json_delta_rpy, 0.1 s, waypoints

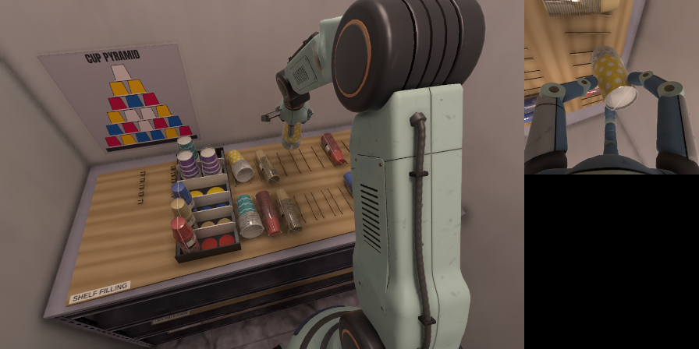R 594 -200 244, 40 -30 -87, 70 -52 50, 54, tips 0 -31 146, 33 16 146, -33 16 146. Base. Camera 40 177 737, 60 -28 -75, -43 -90 0

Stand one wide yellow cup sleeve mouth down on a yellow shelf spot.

{"arm": {"position": {"x": -6.3, "y": 143.5, "z": 9.6}, "rotation": {"roll": 5.3, "pitch": 6.2, "yaw": -11.2}, "grip": 0.28, "thumb": {"thumb_x": 0.0, "thumb_y": -0.4, "thumb_z": 0.0}, "index": {"index_x": -7.1, "index_y": -1.0, "index_z": -1.3}, "middle": {"middle_x": 7.1, "middle_y": -1.2, "middle_z": -1.3}}, "base": {"forward": 0.0, "left": -0.4, "turn_left": 0.0}}
